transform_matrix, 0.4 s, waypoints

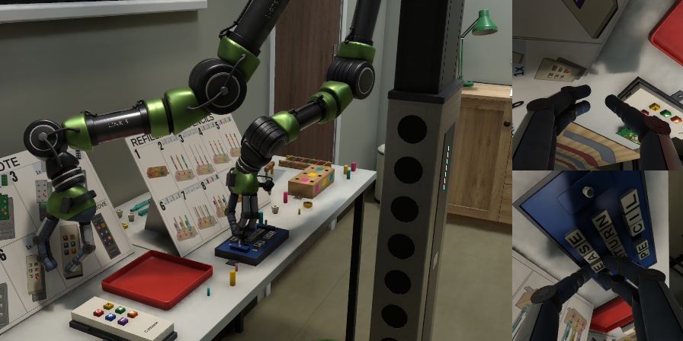R 241 248 39, -8 35 -93, -89 40 23, 6, tips 0 -12 145, 12 15 147, -12 6 145. L 400 650 92, 3 34 -94, -90 -39 -17, 18, tips 0 18 145, 12 -17 147, -12 -16 146. Base. Camera -381 1338 604, 44 -84 -31, -88 -47 1
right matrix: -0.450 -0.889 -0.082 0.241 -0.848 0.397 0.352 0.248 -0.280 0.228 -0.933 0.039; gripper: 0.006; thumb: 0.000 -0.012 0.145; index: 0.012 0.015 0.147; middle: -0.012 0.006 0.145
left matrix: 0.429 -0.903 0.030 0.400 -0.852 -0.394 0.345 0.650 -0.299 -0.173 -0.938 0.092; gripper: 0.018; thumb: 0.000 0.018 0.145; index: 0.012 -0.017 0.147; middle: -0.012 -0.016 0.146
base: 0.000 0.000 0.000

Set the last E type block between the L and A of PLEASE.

right matrix: -0.450 -0.889 -0.082 0.241 -0.848 0.397 0.351 0.248 -0.280 0.228 -0.933 0.039; gripper: 0.014; thumb: 0.000 -0.017 0.145; index: 0.012 0.019 0.146; middle: -0.012 0.011 0.145
left matrix: 0.429 -0.903 0.030 0.400 -0.852 -0.394 0.344 0.651 -0.299 -0.173 -0.938 0.092; index: 0.012 -0.017 0.146
